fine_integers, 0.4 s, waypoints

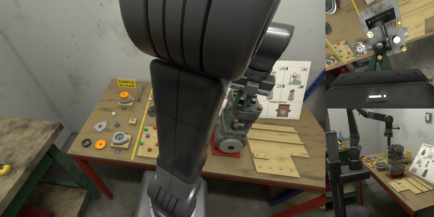R 340 -198 1133, 0 0 -100, -25 -97 0, 17. Base. Head 9 46. Camera -90 11 1517, 69 11 -72, 15 -99 0
33959,-19825,113255,31138,-3975,-22,1742,0,0,0,1511,8000

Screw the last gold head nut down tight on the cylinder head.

33963,-19799,113245,31382,831,-7,2742,-1,-26,0,1482,7982
